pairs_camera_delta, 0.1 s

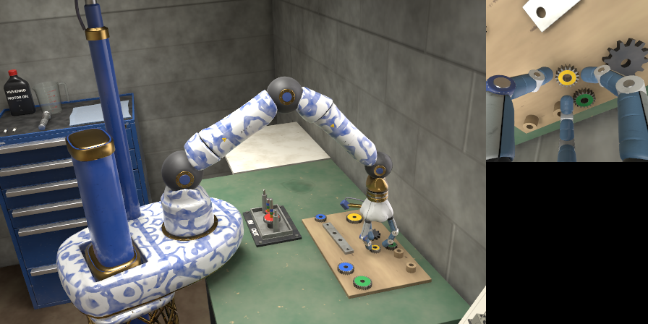R 391 235 1438, 8 90 43, 76 -33 56, 39, tips 0 -28 146, 24 14 146, -24 14 146. Base. Camera 891, -7 -90 -42

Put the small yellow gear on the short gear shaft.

position x=+3 y=+11 z=+6 rotation rx=+0.1 ry=+1.2 rz=+0.6 grip=-1 thumb thumb_x=+0 thumb_y=+1 thumb_z=+0 index index_x=-1 index_y=+0 index_z=+0 middle middle_x=+1 middle_y=+0 middle_z=+0 | base forward=+0 left=+0 turn_left=+0.0
